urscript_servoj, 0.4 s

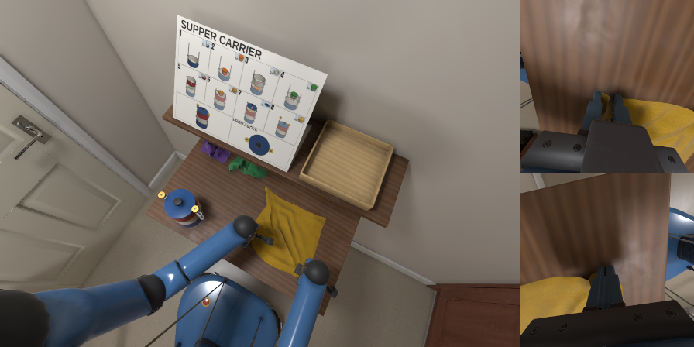R joints -3 -5 92 0 -88 -87, 402 -198 14, 0 0 -100, -100 0 0, 2. L joints -25 4 83 -1 -85 111, 428 56 13, 4 0 -100, 100 -7 4, 20. Torso joints 786. Base. Camera 293 -51 1037, 36 17 -92, 47 -88 2
servoj([-0.0544, -0.0812, 1.6135, 0.0010, -1.5340, -1.5172]) # right
rq_move(250) # right
servoj([-0.4375, 0.0664, 1.4485, -0.0114, -1.4818, 1.9350]) # left
rq_move(201) # left
set_torso([0.786])
set_base([0.000, 0.000, 0.0000])

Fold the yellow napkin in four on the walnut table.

servoj([-0.0547, -0.0790, 1.6111, 0.0010, -1.5347, -1.5172]) # right
rq_move(247) # right
servoj([-0.4371, 0.0644, 1.4381, -0.0172, -1.4592, 1.9352]) # left
rq_move(228) # left
set_base([0.000, 0.000, -0.0002])
